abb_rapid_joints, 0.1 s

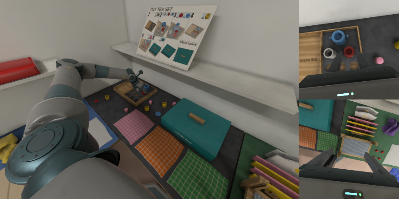R joints 140 62 -110 125 -57 98 -118, 410 -323 1147, 0 0 -100, 0 -100 0, 128. L joints 93 71 -115 89 -101 39 23, 677 564 817, 50 -2 -87, -5 -100 0, 52. Torso joints 660. Base. Head 38 42. Camera 121 52 1392, 58 46 -67, 62 -79 0
T_ROB_R: MoveAbsJ [140.3,61.8,-109.8,125.5,-57.0,97.5,-118.2], vmax, fine, tool0;
T_ROB_R: g_MoveTo 128.0;
T_ROB_L: MoveAbsJ [92.9,71.0,-115.1,89.5,-101.2,38.9,22.7], vmax, fine, tool0;
T_ROB_L: g_MoveTo 51.7;
Set_torso [660.5];
Set_base [0.0,0.0,0.0];
Set_head [38.0,42.0];

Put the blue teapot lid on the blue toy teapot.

T_ROB_L: MoveAbsJ [94.7,73.5,-114.5,96.5,-106.6,42.3,29.3], vmax, fine, tool0;
T_ROB_L: g_MoveTo 50.2;
Set_base [0.1,-0.2,0.0];
Set_head [37.9,42.0];
